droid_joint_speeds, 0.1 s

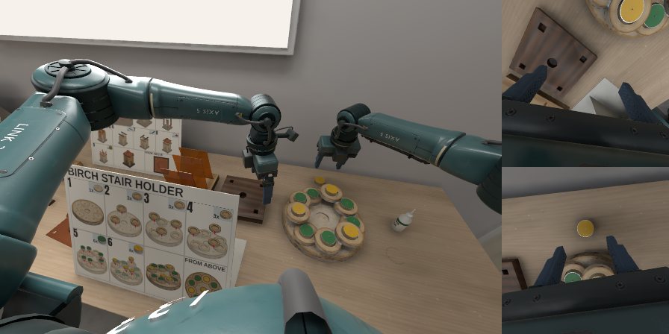R joints 86 20 -97 58 -97 70 34, 642 -147 115, 24 2 -97, 11 -99 1, 62. L joints 100 23 -105 94 -82 78 4, 464 63 164, 0 -1 -100, -91 -42 0, 110. Torso joints 433. Base. Head 12 42. Camera 111 17 547, 72 15 -67, 20 -98 0

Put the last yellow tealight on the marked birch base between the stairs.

[-0.29, -0.37, -0.04, -0.70, -0.10, -0.26, 0.26, 0.43, 0.00, 0.00, 0.00, 0.00, 0.00, 0.00, 0.00, 0.00, 0.001, 0.000, 0.000, 0.00, 0.00, 0.00]
